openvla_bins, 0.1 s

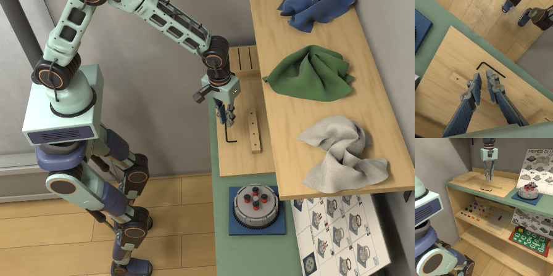R 60 -59 1508, 13 60 79, -80 -40 44, 15. Base. Camera 2109, -9 -63 -77

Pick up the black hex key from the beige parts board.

128 130 142 123 105 102 27 128 128 128
